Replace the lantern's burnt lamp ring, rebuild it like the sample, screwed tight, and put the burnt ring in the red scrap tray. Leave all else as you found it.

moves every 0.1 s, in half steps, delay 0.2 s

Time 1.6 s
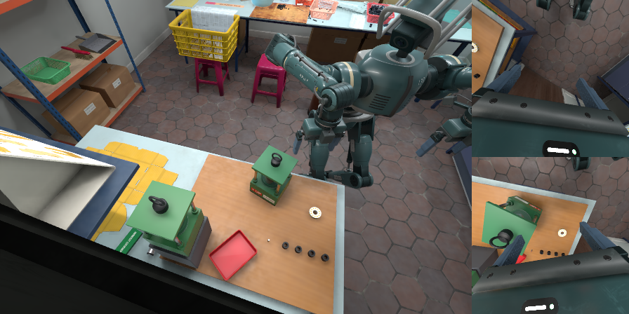C554 R566643360500600501600500509110e541594431 L661636353500600500600500510110e728595384

hold
R500494500 L500494500
R500480500e500482500 L500480500e500482500
R500464500e500464500 L500464500e500464500
R500454500e500454500 L500454500e500454500
R500458500e500456500 L500456500e500456500
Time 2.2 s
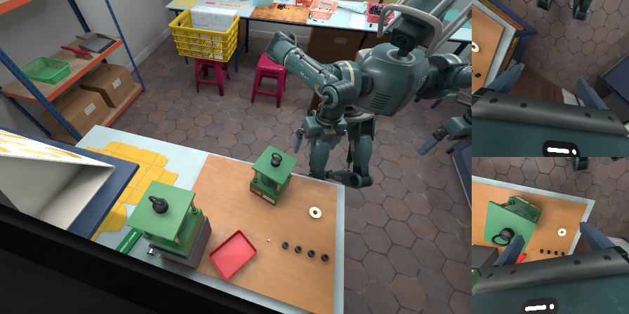C554 R566638360500600501600500509110e541590431 L661632353500600500600500510110e728591384

R500466500e498462499 L500466500e501462498
R500482500e498478499 L500484500e501478498
R500496500
hold
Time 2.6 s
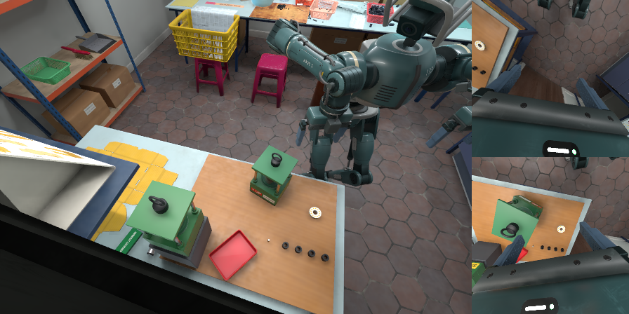C554 R566631360500600501600500509110e541582431 L661625353500600500600500510110e728583384

hold
hold
hold
B501498498
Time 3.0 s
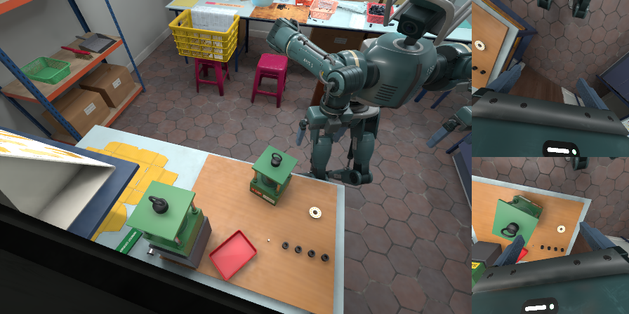C554 R566631360500600501600500509110e541582431 L661625353500600500600500510110e728584384

B502495493
B503491487
B504487480
B506482475
B508478469
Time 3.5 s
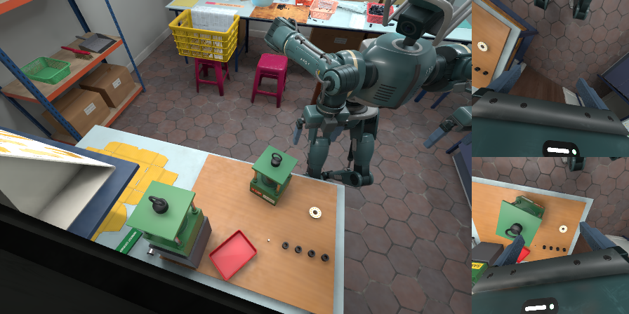C554 R561631362500600501600500507110e536582433 L656625352500600500600500507110e722584380

B509475464
B509472460
B510469456
B511467452
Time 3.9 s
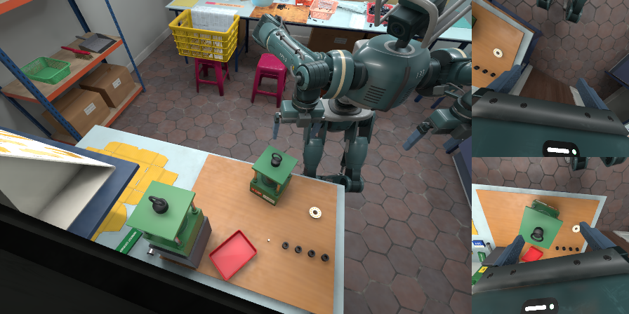C554 R542631368500600501600500497110e525582442 L636625349500600500600500497110e704584370

B511465449
B512463448
B512462446
B512461444
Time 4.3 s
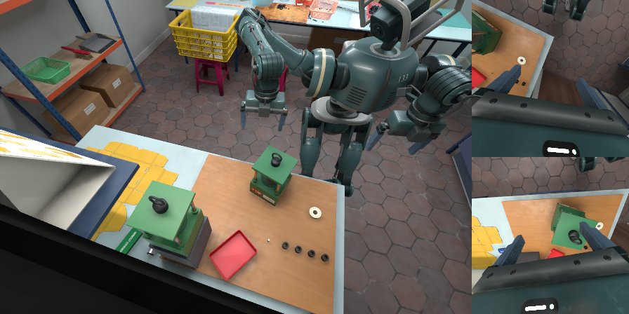C554 R517631380500600501598500482110e509583457 L607625348500600500598500483110e676584359

B512461444
B513461444
B512461445
B512462447
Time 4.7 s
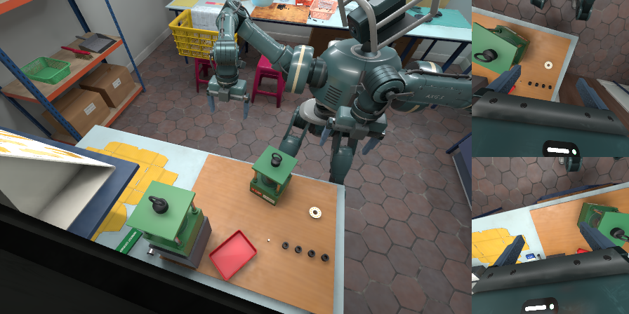C554 R489631399501600500594500466110e495583476 L573625352500600500594500467110e643584351

B511465450
B511467452
B510469455
B509472459
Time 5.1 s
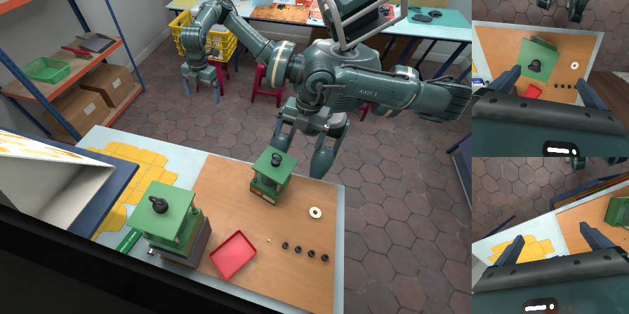C554 R467631420501600500588499452110e485583495 L542625361500600500588500452110e612584349

B508475464
B507479470
B506483475
B505487481
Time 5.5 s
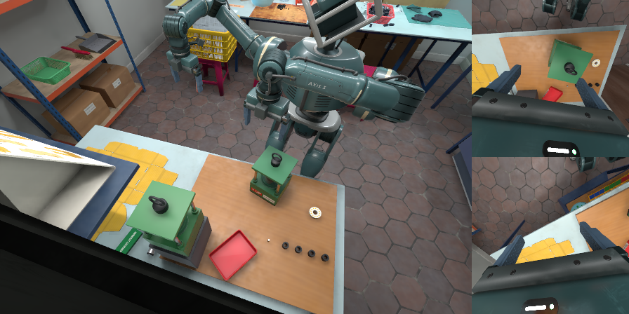C554 R453631439501600500581499442110e479583510 L520625371500600500582500442110e590584351

B504490486
B502494492
hold
hold
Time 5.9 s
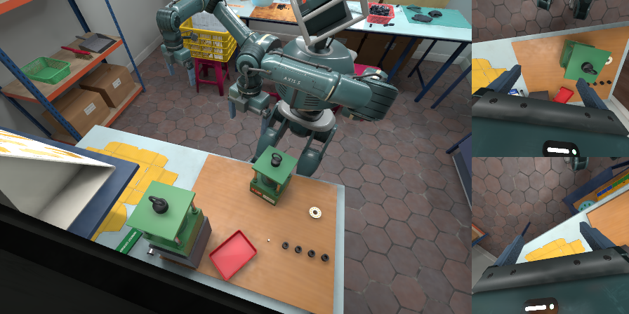C554 R447631448501600500578500438110e478582516 L511625376500600500578500438110e581584353

hold
hold
hold
hold
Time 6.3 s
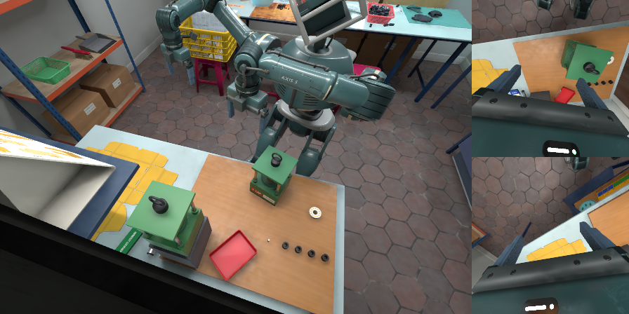C554 R447631448501600500578500438110e478582516 L511625377500600500578500438110e581584352

hold
hold
R499500497499498502500
R496500494496492503500
R494500488491486505500
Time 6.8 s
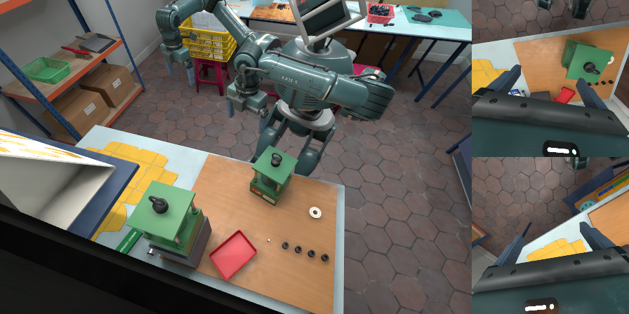C554 R447631448500600500578500438110e478582516 L511625377500600500578500438110e581584352

R493500481488482507500e499508506
R491498476486476511500e501506507
R490496471485470513500e498510508
R488494465482464516500e496514509
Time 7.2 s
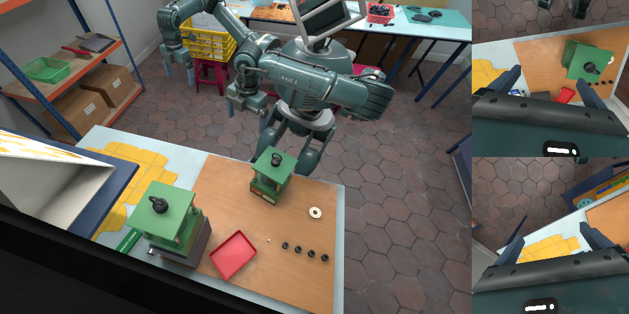C554 R445631444495600492586500449110e477584517 L511625377500600500578500438110e581584352

R488490461479460521500e497518512
R488484455476456526500e496520513
R489478448475450530500e494524513
R491472445474446536500e494526513
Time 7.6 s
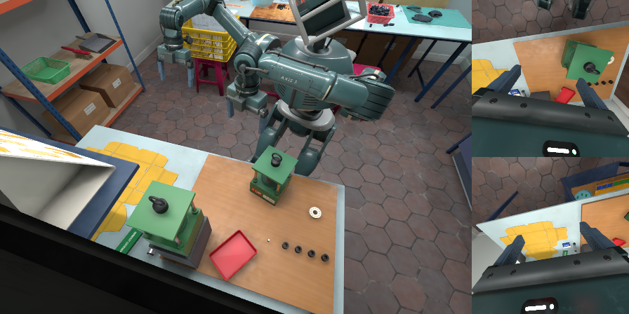C554 R443629436486596474597508476110e477588520 L511625377500600500578500438110e581584352

R494464442473444543500e495528515
R498454439472442549500e492530512
R503444437472440555500e491534514
R510434436471438561500e490536511
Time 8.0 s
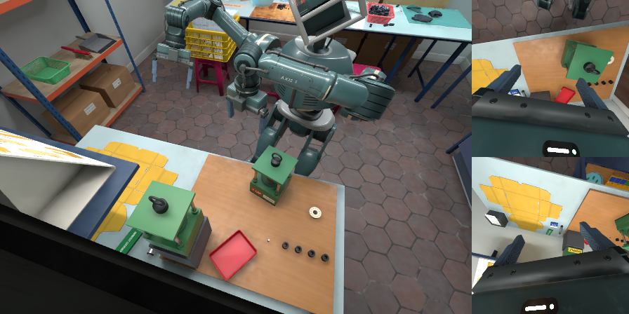C554 R441622423474582448592537512110e475593522 L511625377500600500578500438110e581584352

R510426441468444567500e491536509
R487434447464468561500e490534506
R466446455461488550500e489532504
R467452458457492544500e490530502
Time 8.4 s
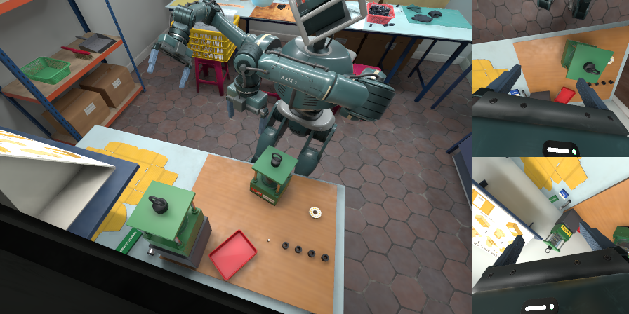C554 R441607410466552422557578527110e473600524 L511625377500600500578500438110e581584352

R485450462457488544500e490532502
R505452467459482545500e489534499
R517460473463478545500e487540498
R529470476467474542500e486546498
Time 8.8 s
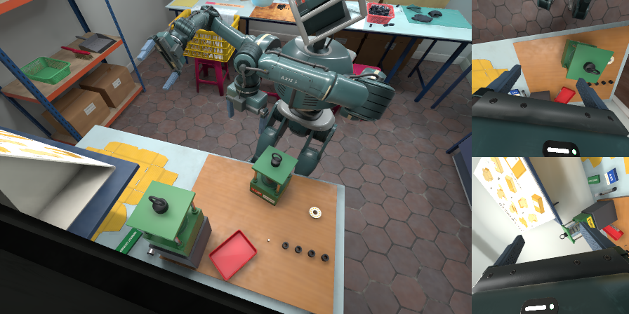C554 R437597402463514408526597504110e471607525 L511625377500600500578500438110e581584353

R543480479469470541500e486544493
R560492482474466541500
R562514485479466534500
R539540483484470515500
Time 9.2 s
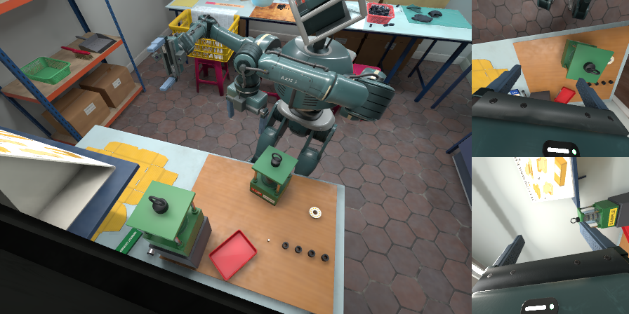C554 R445593398481487403500599486110e469614524 L511625377500600500578500438110e581584352

R523560475490472498500
R524572467495472491500
R540572462498468495500e480556459
R554576457500466496500e480544457
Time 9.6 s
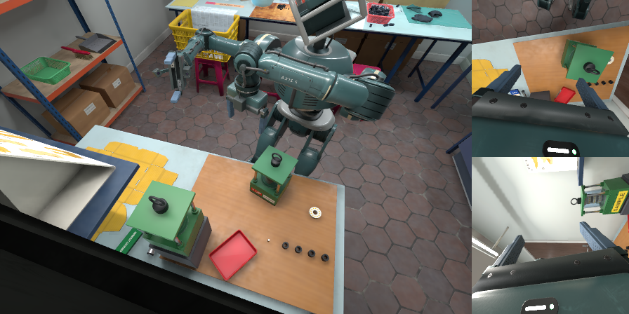C554 R454604392507475403498597475110e464630518 L511625377500600500578500438110e581584353

R567574457504466497500e481540451
R578574457505464498500e483540448
R582572462508464502500e485532448
R587568466509464504500e487526449
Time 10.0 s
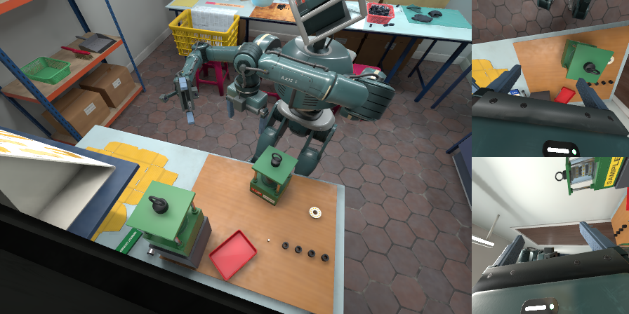C554 R468620383531476408506597476110e460640508 L511625377500600500578500438110e581584353

R588566473509464504500e487518447
R585564479511464505500
R580560485512466508500
R576556490511468510500
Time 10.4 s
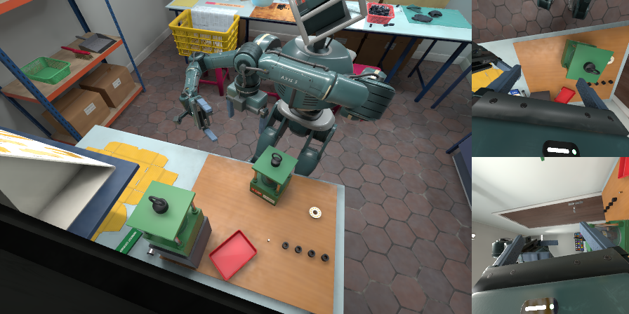C554 R487634376555483418509598485110e457644496 L511625377500600500578500438110e581584352

R569552495511472510500
R561548498509476509500e493498463
R551542500510478507500
R541534502508482506500
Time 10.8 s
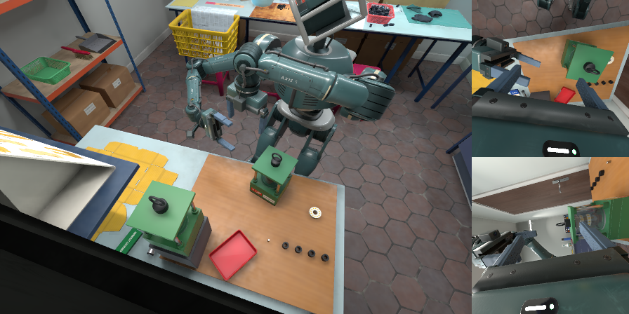C554 R502646375572492431505600494110e456646488 L511625377500600500578500438110e581584352

R533528505506486505500
R522520504505490504500
R514512502503492504500
R506506501
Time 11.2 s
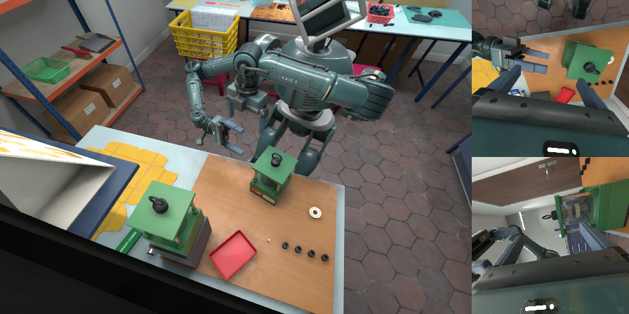C554 R509652375580499440501600499110e455646483 L511625377500600500578500438110e581584353

hold
R500500500
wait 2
R510512494502500501460 L504502495500508500460
R518522486502500501460 L511502492500518500460
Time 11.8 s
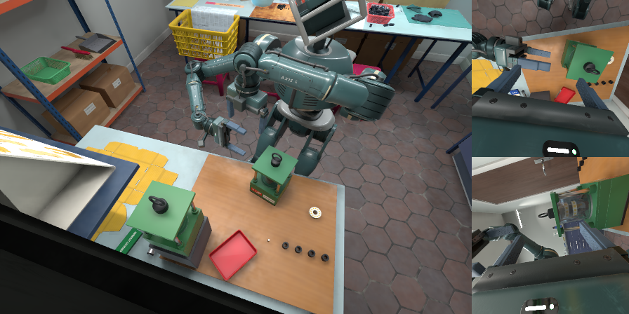C554 R510652376581500441500600500110e455646482 L511625377500600500578500438110e581584353

R524520483502500501460 L518504486500528500460
R524512483500500500460 L521504483500536500460
R516506490500500500460 L521504483500540500460
R504502495500502500460 L522504482500540500460
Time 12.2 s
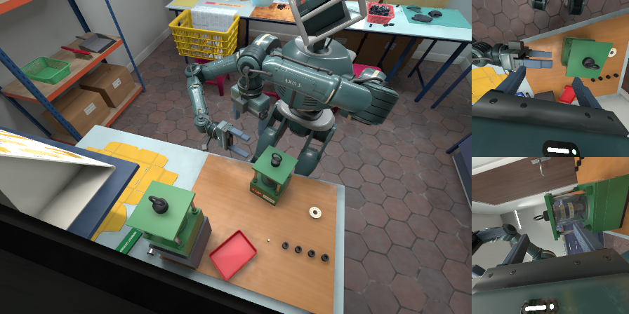C554 R515656372581500441500600500079e456648478 L514626374500600500565500424083e583586349

R500500500500502500462 L524506483500538500460
R500500500500500500500 L524506483500538500465e522508482
L524506483501538498500e520506485
L521504483501538498500
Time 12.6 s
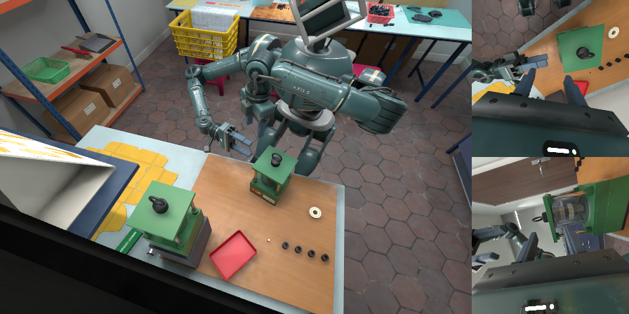C554 R516656372580500441500600501043e456648478 L519627370499600500540500408047e588588345

L521504483500538500500
L522504482500540500500
L524506483500540500500
L524506483500538500500
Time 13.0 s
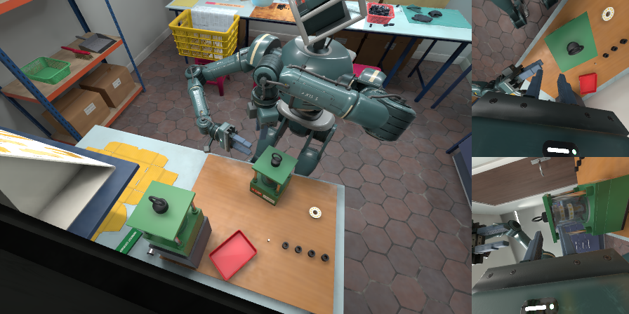C554 R516656372581500441500600501032e456648478 L524628366500600500512500401030e592591341

L524504483500538500500
L522504482500538500500
L522506482500538500500e524502491
L521506483500540500500e529488496
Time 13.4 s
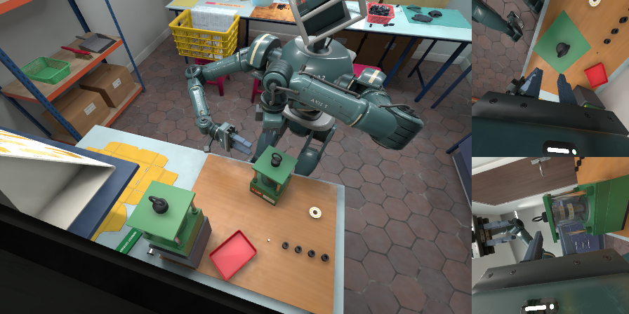C554 R516656372581500441500600501032e456648478 L529629363499600500483500401030e597594338

L523504484500540500500e527492495
L523504484498538499500
R500500500 L521506483499534497500
L517506484500530500500
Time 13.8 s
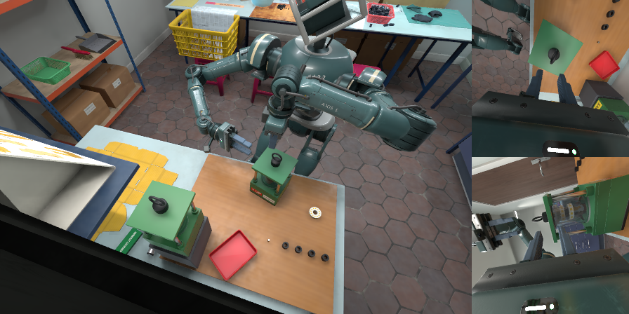C554 R516656372581500441500600501032e456648478 L533630359500600500458500409030e602593337

L511514490500522500500
L508520497500512500500
L503516499
hold
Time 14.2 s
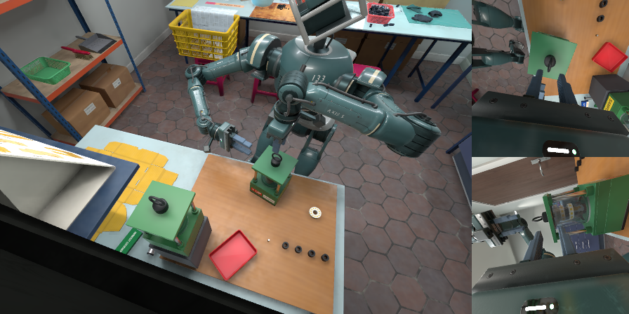C554 R516656372581500441500600501032e456648478 L536633357500600500441500419030e605597335

hold
hold
R515502487 L499520502
R533504473 L499542502
R542504467 L502558501
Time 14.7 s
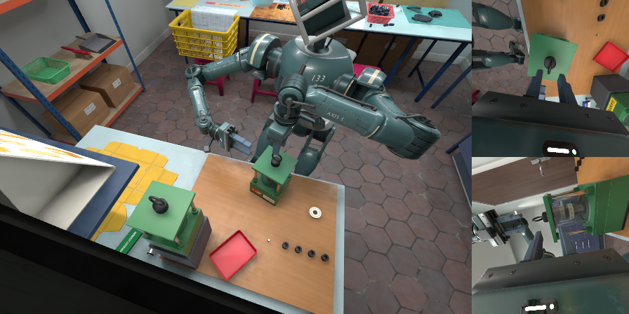C554 R516656372581500441500600501032e456648478 L536633357500600500441500419030e605597334

R541504469 L502560501e506524492
R536502475 L502550501e503518495
R530500479 L500534500e502512496
R517498488 L500516500
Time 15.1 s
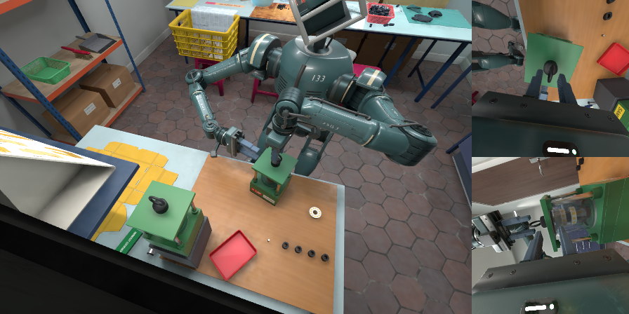C554 R524657365581500441500600501032e457651468 L536646357500600500441500419030e606603332

R504500495 L500504500
hold
R500500500500500500468 L500500500500500500470
L500500500
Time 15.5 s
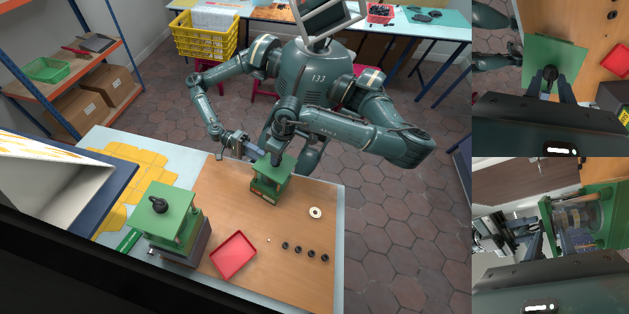C554 R527657363581501441500600501032e458651466 L536649357500600500441500419030e606604332

hold
hold
hold
hold
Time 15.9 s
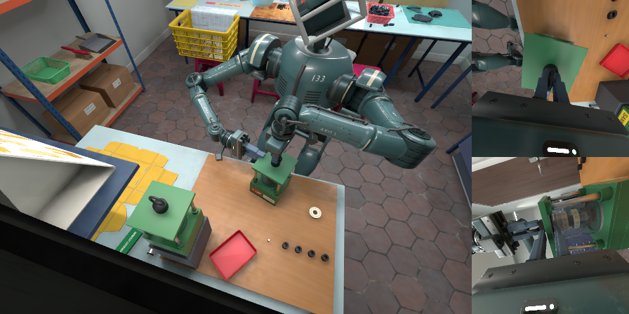C554 R527657363581500441500600501010e458651466 L536649357500600500441500419006e606604332

hold
hold
R500504500 L500502500500536500500
L500502500500568500500
R500506500 L500502500500570500500
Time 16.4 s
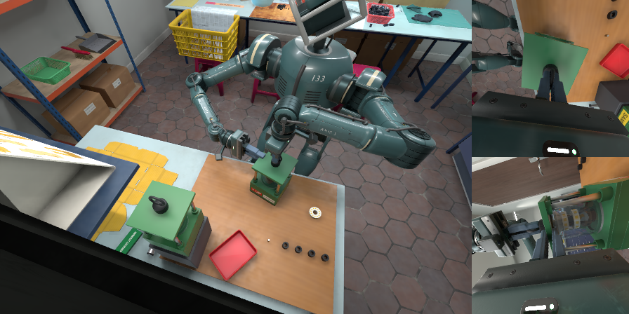C554 R527657363581500441500600501009e458651466 L536649357500600500434500425005e606604332

L500502500500554500500
L498502499500542500500
L498502499501532498500
L498502499500522500500
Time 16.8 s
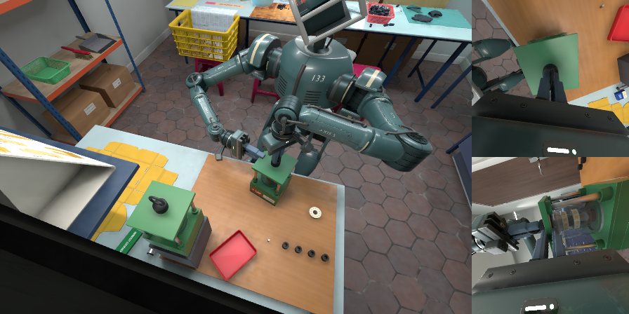C554 R527657363581500441500600500009e458651466 L536649357500600500410500457005e606607331

L498502499500514500500
hold
L498502499500498500500e502494501
L498500499500458500500e501488503
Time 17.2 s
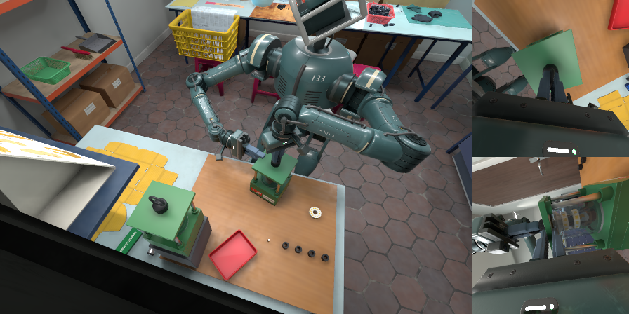C554 R527657363581500441500600500009e458651466 L536649357500600500406500466005e606607331

L498500499500414500500
L498500499500390500500e505480504
L498500499500386500500
L500500500500388500500
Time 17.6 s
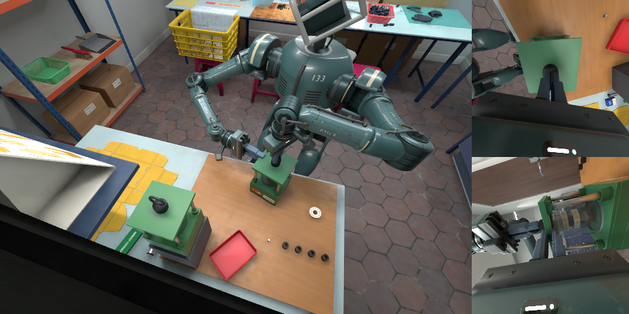C554 R527657363581500441500600500009e458651466 L536649357500600500427500432005e606606332

L500500500500396500540
L500502500500434500540e503486504
L499502502500474500540
L501502498500494500540
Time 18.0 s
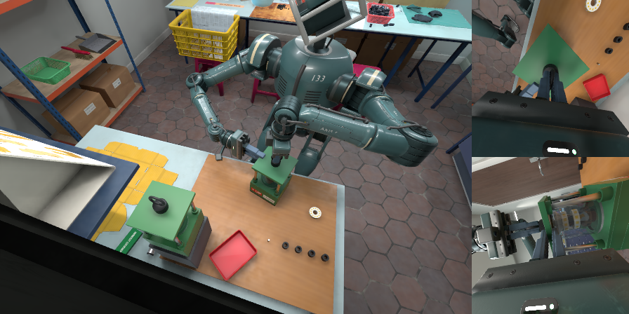C554 R527657363581500441500600500009e458651466 L536649357500600500497500400014e607601333

L500500500500500500533
hold
L498500499
hold
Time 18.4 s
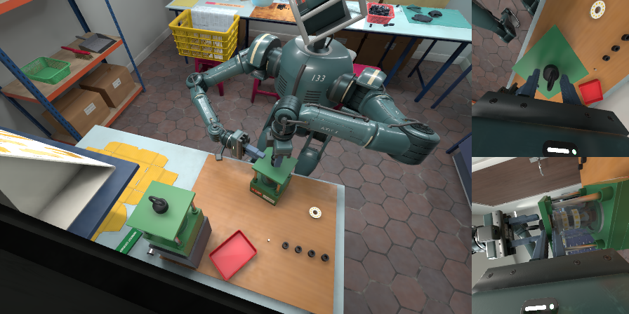C554 R527657363581500441500600500009e458651466 L536649357500600500500500400050e607601333

hold
hold
L503496499
L504492497
L502488490
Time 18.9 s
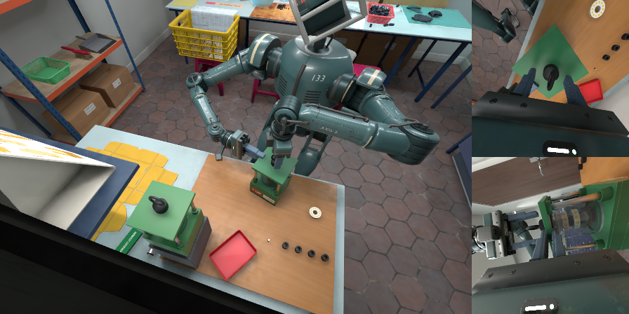C554 R527657363581500441500600500009e458651466 L536649357500600500500500400056e607601333

L496488480
L473494474500506500500
L454500467500512500500
L468502456501514498500
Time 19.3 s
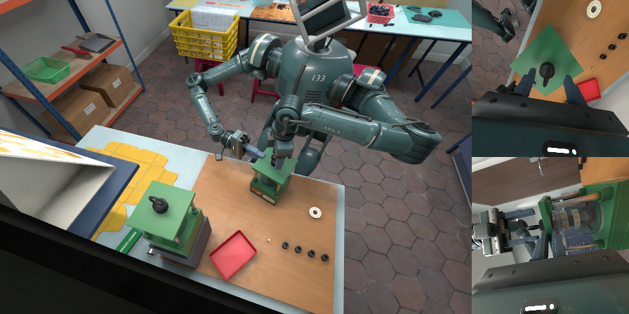C554 R527657363581500441500600500009e458651466 L534646353500600500498500400056e606601333

L497500450500516500500
L531500457499514502500
L554500475500514500500
L555500506498516499500e549498495
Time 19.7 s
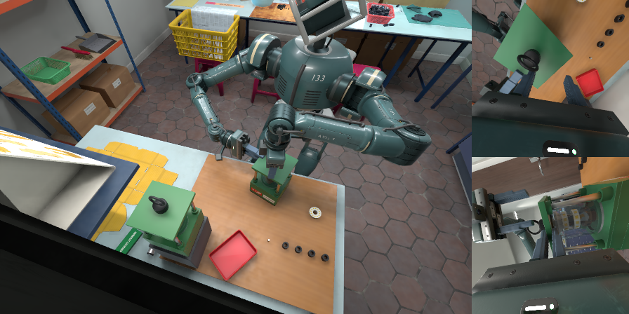C554 R527657363581500441500600500009e458652466 L532646345500600500487500401056e606603332

L542498533498516499500e534494498
L506498552500516500500e496492503
L473500552501514498500e463490507
L445500536501514498500
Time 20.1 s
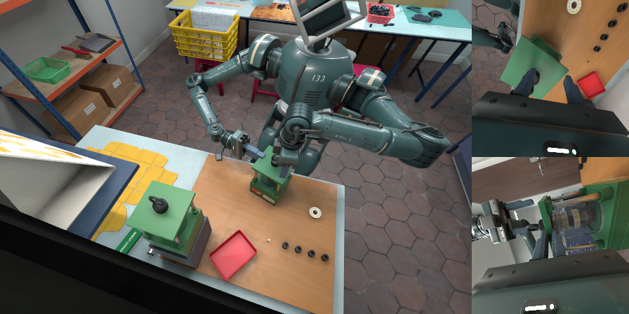C554 R527657363581500441500600500009e458652466 L540646349500600499476499403056e612602332

L433500510502514501500
L444500478502516501500
L471502455500514500500
L506502450500514500500
